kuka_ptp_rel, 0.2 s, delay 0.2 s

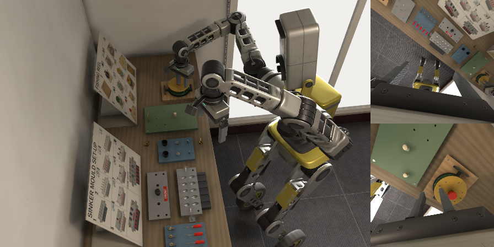R joints 68 114 -76 113 -85 81 158, 239 -525 932, 0 0 -100, 37 -93 0, 34. L joints 143 -5 -125 34 -30 115 -144, 446 41 1303, 0 0 -100, 0 -100 0, 110. Torso joints 388. Base. Camera 861 649 2166, -31 -58 -76, -86 50 -3

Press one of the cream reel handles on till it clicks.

R: PTP_REL {A1 -2.28, A2 -3.87, A3 -2.03, A4 3.70, A5 -3.72, A6 -3.57, A7 -3.03}
R: GRIP(23.9)
L: PTP_REL {A1 -0.03, A2 -0.05, A3 0.00, A4 -0.08, A5 -0.01, A6 0.03, A7 -0.01}
